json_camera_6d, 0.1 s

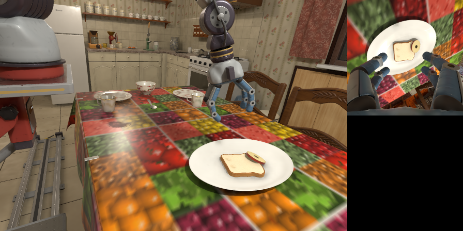R 169 -15 571, 25 90 35, 96 -28 3, 76, tips 19 -46 147, 18 46 147, -18 46 147, -18 -46 147. Base. Camera 369, 6 -92 -37
{"arm": {"position": [0.169, -0.015, 0.571], "rotation": [-0.125, -0.333, 0.935, 0.960, -0.280, 0.029], "gripper": 0.076, "thumb": [0.019, -0.046, 0.147], "index": [0.018, 0.046, 0.147], "middle": [-0.018, 0.046, 0.147], "ring": [-0.018, -0.046, 0.147]}, "base": [0.000, 0.000, 0.000]}

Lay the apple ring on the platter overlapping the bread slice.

{"done": true}
